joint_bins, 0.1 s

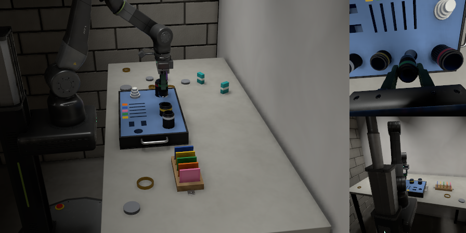R joints -20 29 100 0 51 21, 472 80 157, 0 0 -100, 2 100 0, 41. Torso joints 485. Base. Camera 291 -1545 903, 12 87 -49, 99 -15 -1

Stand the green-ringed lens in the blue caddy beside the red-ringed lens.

127 132 129 128 123 129 76 128 128 128 128
